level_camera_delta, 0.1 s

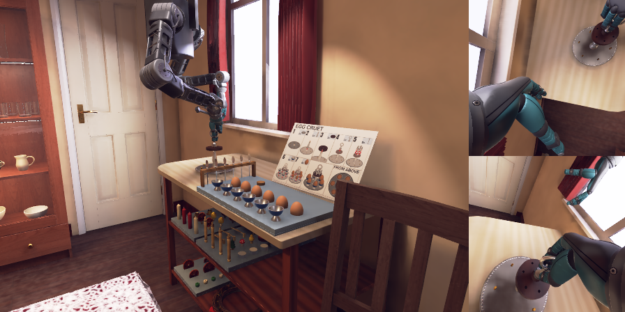R -107 265 1671, -1 100 0, 10 1 99, 4, tips 15 32 125, 25 53 126, 6 50 124, -10 43 56. L -135 152 1979, -68 71 19, -70 -70 14, 96, tips 15 12 123, 21 -106 124, 4 -106 125, -13 -107 122. Base. Camera 436, 0 21 98, 100 1 0

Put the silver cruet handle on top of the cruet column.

R500502502501547499496t505515495i495487495m500501500r500500500 L500499501500500500500t500500500i500500500m500500500r500500500 B500500500
